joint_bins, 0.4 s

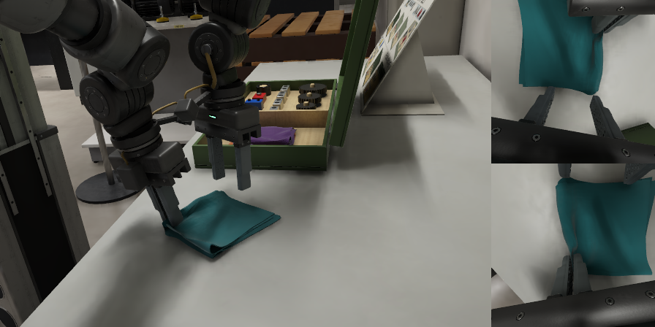R joints 58 4 -120 96 -51 -43 88, 332 -24 17, 15 12 -98, 99 -7 14, 4. L joints 67 9 -118 93 -56 -25 61, 386 73 48, 1 -6 -100, -94 35 -3, 55. Torso joints 944. Base. Camera 730 -460 356, -46 79 -41, 88 47 -9

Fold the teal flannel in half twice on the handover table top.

128 128 128 128 129 128 127 0 121 139 126 151 141 107 149 84 128 128 128 128
